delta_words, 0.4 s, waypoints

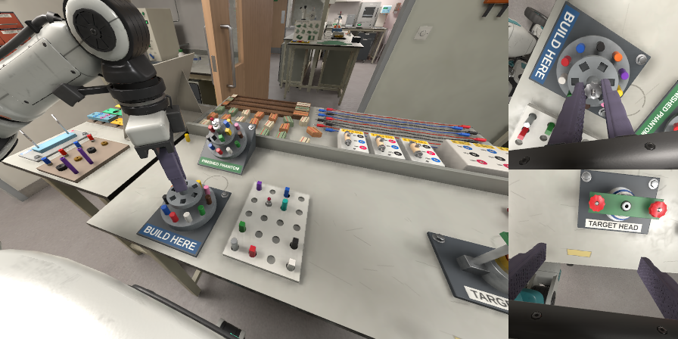R 399 178 48, 0 100 0, 93 0 -36, 128. L -164 273 256, 0 100 0, -36 0 93, 22. Base. Head 21 43. Camera 380, 0 68 73, 100 0 0

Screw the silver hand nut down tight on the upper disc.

R right 0 L near 1 tipaway 0 open 12 B500500500
